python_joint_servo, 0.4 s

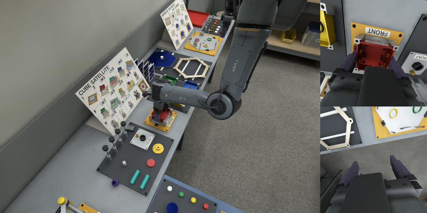R joints -17 102 -45 129 -30 -23 112, 170 -441 215, 0 0 -100, 0 -100 0, 94. L joints -7 25 -14 89 -56 -63 -108, 318 270 42, 1 0 -100, 0 100 0, 87. Torso joints 708. Base. Camera 47 858 862, 28 -59 -76, -90 -43 0
right.servo_j([-0.293, 1.779, -0.784, 2.244, -0.520, -0.395, 1.952])
right.gripper.move(0.094)
left.servo_j([-0.128, 0.436, -0.242, 1.548, -0.985, -1.102, -1.887])
left.gripper.move(0.087)
torso.move(0.708)
base.move(0.000, 0.000, 0.000)

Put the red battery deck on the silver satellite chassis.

right.servo_j([-0.293, 1.780, -0.784, 2.244, -0.520, -0.395, 1.953])
left.servo_j([-0.124, 0.442, -0.259, 1.538, -0.957, -1.093, -1.899])
left.gripper.move(0.094)
